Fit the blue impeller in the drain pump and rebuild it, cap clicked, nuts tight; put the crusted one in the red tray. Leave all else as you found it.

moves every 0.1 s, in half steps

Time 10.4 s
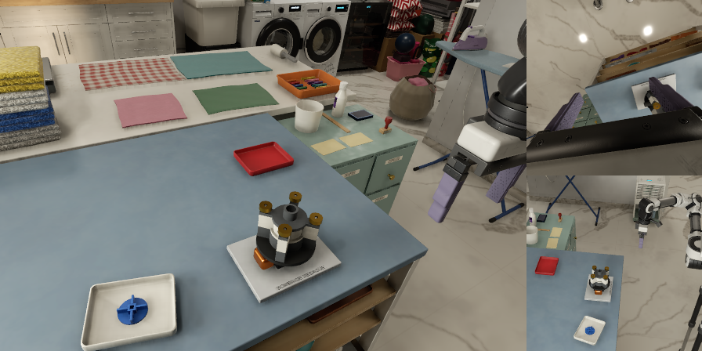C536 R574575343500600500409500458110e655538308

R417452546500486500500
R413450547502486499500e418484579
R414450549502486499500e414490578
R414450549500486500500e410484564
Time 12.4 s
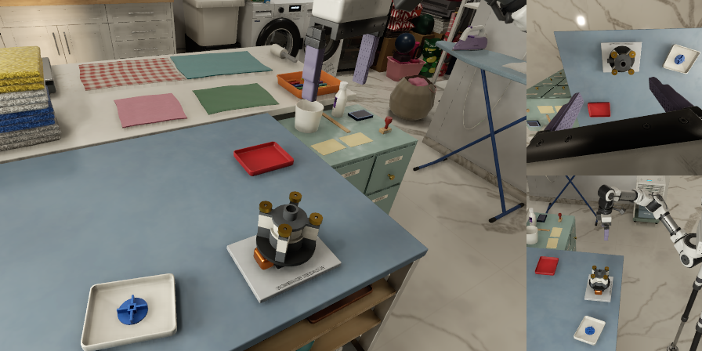C536 R529548375500600500426500433110e606529348

B545462513
B548460514
B548460514
B546462513
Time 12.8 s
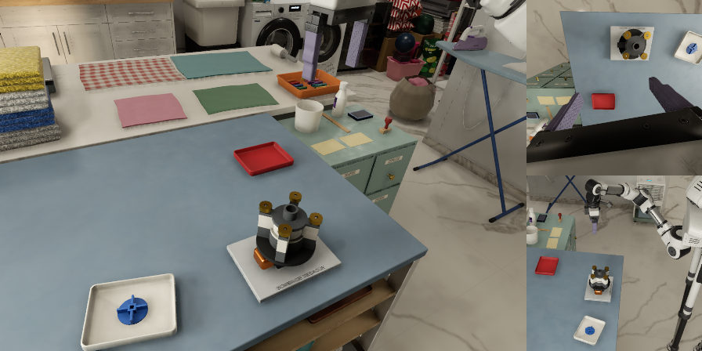C536 R530548396500600500428500431110e609529372

B542466512
B535471510
B527478508
B517486505
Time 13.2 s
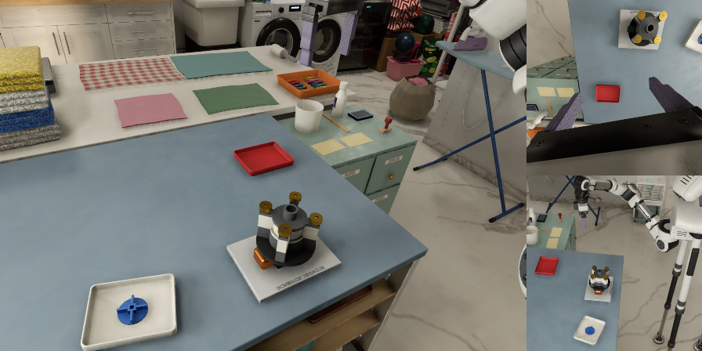C536 R531549413500600500430500428110e610529390

B507494502
hold
hold
hold
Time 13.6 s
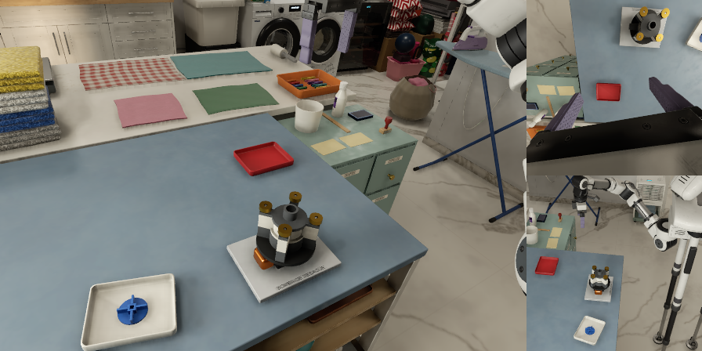C536 R531548414500600500430500428110e610529392

hold
hold
hold
R495512483500524500500
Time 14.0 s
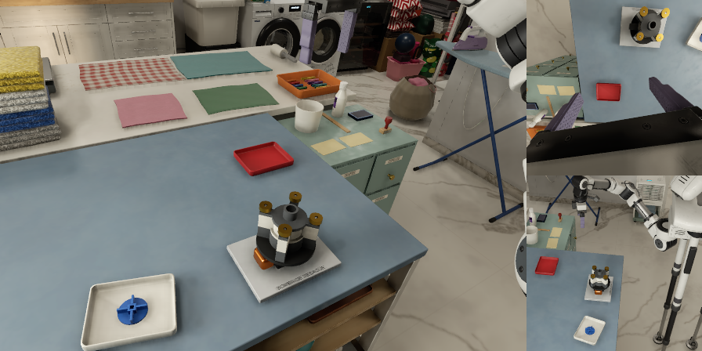C536 R531548414500600500430500428110e610529392

R490530465500546500500
R484548444499558498500
R479560431500558500500e510512506
R476566422500560500500e505520511
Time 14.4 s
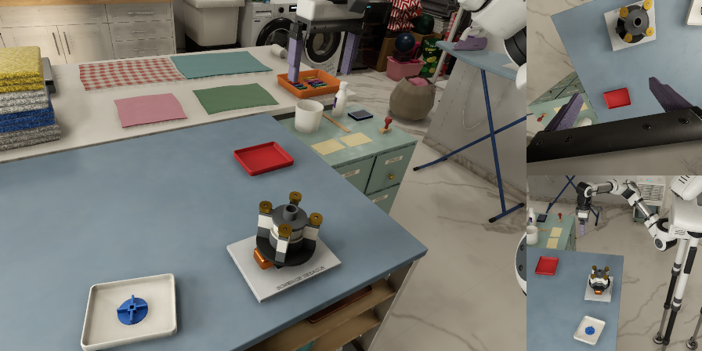C536 R528557404500600500409500457110e613529392

R475570418500560500500e497532519
R475568418500560500500e492524515
R476566422498558501500e486528518
R482554436498558501500e486524516
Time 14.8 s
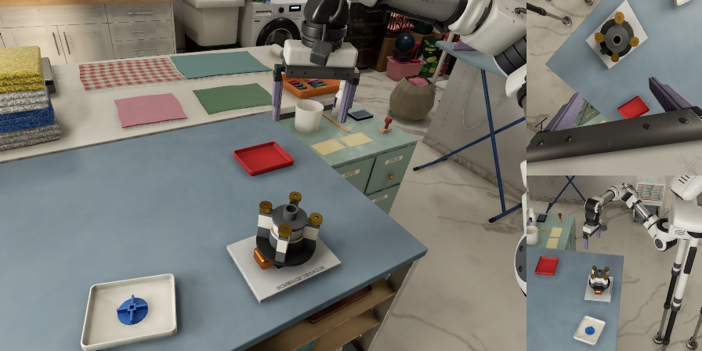C536 R523571388500600500400500498110e611534395

R487540454498556501500e484528517
R493522475500536500500e489520511
R495506491500514500500
hold
